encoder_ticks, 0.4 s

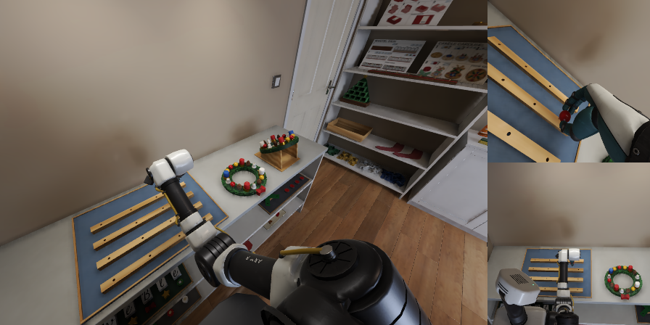R joints 39 -8 83 -5 -83 -4, 625 -159 940, 0 1 -100, 99 10 0, 19, tips 15 28 124, 23 62 125, 6 62 125, -10 41 58, -21 40 52. Torso joints 359. Base. Camera 72 -60 1473, 58 -53 -62, -66 -75 2
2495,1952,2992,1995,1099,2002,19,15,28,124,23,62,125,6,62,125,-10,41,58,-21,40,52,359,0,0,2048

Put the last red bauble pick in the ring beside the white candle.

2460,2056,3043,1976,1076,2165,4,17,42,120,22,55,123,6,55,122,-10,43,56,-21,42,51,359,0,0,2048
